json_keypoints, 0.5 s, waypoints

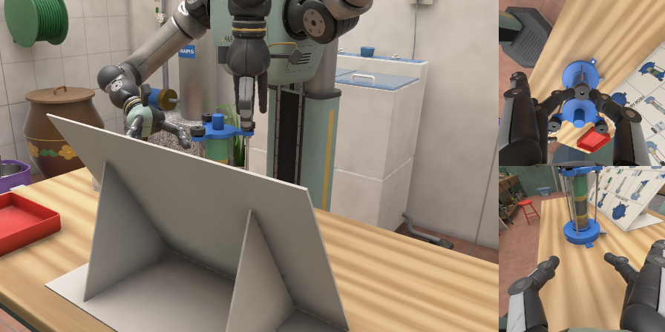R 433 93 94, 6 94 -35, 100 -6 0, 70, tips 0 -45 145, 23 101 130, 0 43 147, -23 102 129. L 408 339 210, 0 0 -100, 73 69 0, 21, tips 0 20 144, 23 -87 141, 0 -18 146, -23 -80 144. Camera 969 978 438, -62 -70 -35, -75 66 2
{"right": {"points": [425.8, -19.6, 136.2, 388.1, 95.5, 94.3, 478.2, 89.7, 94.6], "thumb": [0.0, -45.1, 145.1], "index": [23.0, 101.4, 130.3], "middle": [0.0, 42.9, 146.9], "ring": [-23.0, 102.4, 129.4]}, "left": {"points": [408.6, 338.7, 330.0, 422.9, 353.1, 210.0, 393.5, 325.2, 210.0], "thumb": [0.0, 20.2, 143.8], "index": [23.0, -87.1, 141.3], "middle": [0.0, -18.0, 145.8], "ring": [-23.0, -79.7, 144.0]}}

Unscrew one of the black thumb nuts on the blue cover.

{"right": {"points": [425.6, -19.3, 136.4, 387.8, 95.8, 94.4, 478.0, 90.0, 94.8], "thumb": [0.0, -45.4, 145.0], "index": [23.0, 102.9, 128.8], "middle": [0.0, 43.2, 146.9], "ring": [-23.0, 102.5, 129.6]}, "left": {"points": [407.9, 338.9, 330.3, 415.4, 361.6, 210.3, 399.6, 316.3, 210.3], "thumb": [0.0, 24.7, 144.4], "index": [23.0, -87.3, 141.8], "middle": [0.0, -22.8, 146.1], "ring": [-23.0, -84.4, 142.2]}}
